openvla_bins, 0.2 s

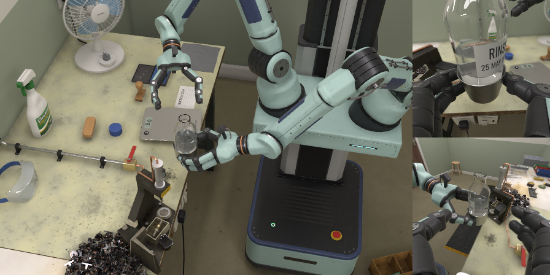R -91 -122 1772, 13 93 -34, -99 10 -9, 112, tips 0 -68 177, 15 66 178, -15 67 178. L -58 42 1770, -92 10 39, 20 -72 66, 65, tips 0 46 176, 15 -44 178, -15 -40 178. Camera 1476, -1 -68 -73

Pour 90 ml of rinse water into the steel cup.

134 128 124 123 128 127 187 128 128 128 128 128 128 128 128 128 128 128 128 128 128 128 85 128 128 128 128 128 128 128 128 128
